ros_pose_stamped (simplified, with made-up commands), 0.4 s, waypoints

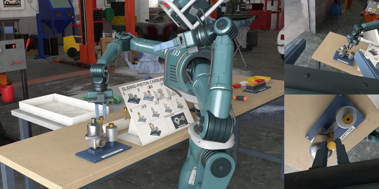R 441 -81 164, 0 0 -100, -99 -16 0, 19. L 188 294 512, 84 -46 -29, -49 -87 -6, 110. Base. Camera 308 1535 659, -3 -97 -24, -100 4 -2
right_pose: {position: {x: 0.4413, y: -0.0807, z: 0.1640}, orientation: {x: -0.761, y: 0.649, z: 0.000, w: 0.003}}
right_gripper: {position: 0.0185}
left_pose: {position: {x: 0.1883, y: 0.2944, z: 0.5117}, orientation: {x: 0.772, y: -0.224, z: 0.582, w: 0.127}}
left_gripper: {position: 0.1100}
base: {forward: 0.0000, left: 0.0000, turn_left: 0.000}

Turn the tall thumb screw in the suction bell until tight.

right_pose: {position: {x: 0.4402, y: -0.0811, z: 0.1649}, orientation: {x: -0.760, y: 0.650, z: 0.000, w: 0.002}}
right_gripper: {position: 0.0285}
left_pose: {position: {x: 0.1878, y: 0.2943, z: 0.5119}, orientation: {x: 0.772, y: -0.224, z: 0.582, w: 0.127}}
base: {forward: 0.0000, left: -0.0006, turn_left: 0.001}
